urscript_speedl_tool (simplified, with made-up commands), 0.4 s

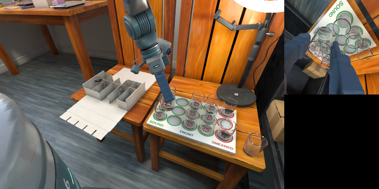R 69 340 438, 34 93 -18, -3 20 98, 48. Base. Camera 901, -4 62 78, 100 7 0

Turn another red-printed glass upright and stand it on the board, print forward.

speedl(in_tool([-0.038, 0.011, 0.130, -0.18, 0.10, 0.66]), a=5)
rq_move(136)
set_base([0.000, 0.000, 0.000])
